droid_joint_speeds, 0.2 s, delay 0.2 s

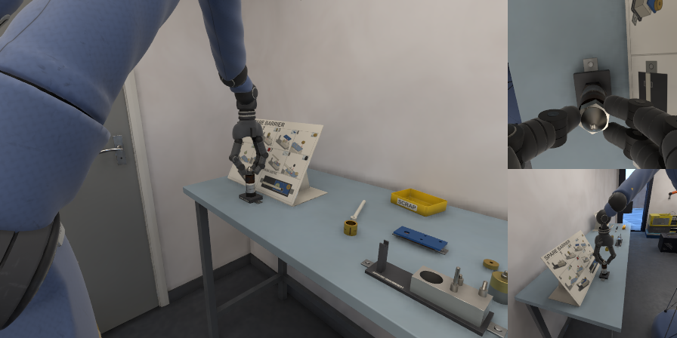R joints 144 -7 -143 97 -24 47 -149, 738 132 118, 0 0 -100, 97 -24 0, 22, tips 0 -23 177, 15 21 177, -15 23 178. Torso joints 533. Base. Camera 141 -574 389, 63 72 -28, 74 -67 -3

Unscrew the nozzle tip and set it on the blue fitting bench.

[-0.09, 0.08, 0.15, -0.02, -0.26, -0.04, 0.52, 0.76, 0.000, -0.030, 0.001, 0.000, 0.030, 0.001, 0.000, 0.022, 0.000, 0.003, 0.000, 0.000, 0.00]
